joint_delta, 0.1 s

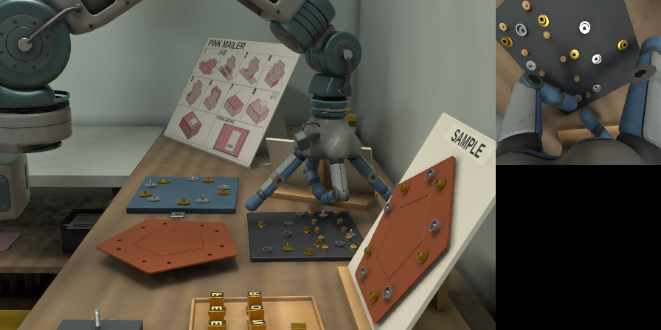R joints 47 -44 51 82 0 49 -81, 625 -148 21, -3 1 -100, 21 98 0, 13, tips 0 -16 127, 124 0 138, 0 16 127, -124 0 138. Torso joints 579. Base. Camera 81 -976 358, 42 87 -26, 90 -44 0

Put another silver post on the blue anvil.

R499501507498500494500501t500500500i500500500m500500500r500500500 B500500500
